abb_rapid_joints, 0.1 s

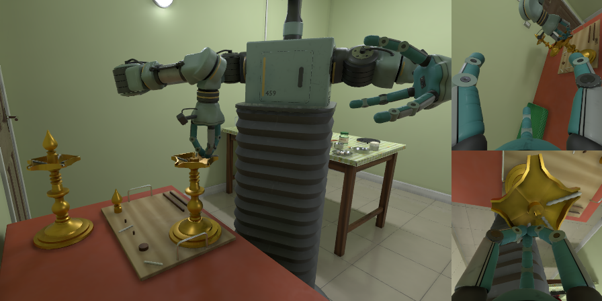R joints 80 38 -81 132 -134 127 6, 342 -159 263, -9 -8 -99, -73 -68 12, 1, tips 0 -8 145, 6 5 145, -8 6 145. L joints 45 84 -48 118 -27 50 147, 411 225 452, 25 -96 -10, -88 -18 -43, 142, tips 0 82 147, 71 -41 147, -71 -41 147. Torso joints 468. Base. Camera 974 185 459, -88 -40 -25, -41 91 1
T_ROB_R: MoveAbsJ [80.2,38.0,-81.0,131.7,-133.8,127.1,5.7], vmax, fine, tool0;
T_ROB_R: g_MoveTo 1.2;
T_ROB_R: Set_thumb [0.0,-7.9,145.3];
T_ROB_R: Set_index [5.9,5.3,145.2];
T_ROB_R: Set_middle [-7.9,6.2,145.0];
T_ROB_L: MoveAbsJ [45.1,83.7,-48.1,118.4,-26.8,49.8,147.0], vmax, fine, tool0;
T_ROB_L: g_MoveTo 142.1;
T_ROB_L: Set_thumb [0.0,82.0,146.6];
T_ROB_L: Set_index [71.1,-41.0,146.5];
T_ROB_L: Set_middle [-71.1,-41.0,146.5];
Set_torso [467.8];
Set_base [0.0,0.0,0.0];

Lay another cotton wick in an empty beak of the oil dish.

T_ROB_R: MoveAbsJ [80.2,38.1,-81.1,131.6,-133.8,127.0,5.4], vmax, fine, tool0;
T_ROB_R: g_MoveTo 3.6;
T_ROB_R: Set_thumb [0.0,-11.9,145.3];
T_ROB_R: Set_index [8.9,7.3,145.2];
T_ROB_R: Set_middle [-6.0,3.6,144.6];
Set_base [0.1,0.1,0.0];
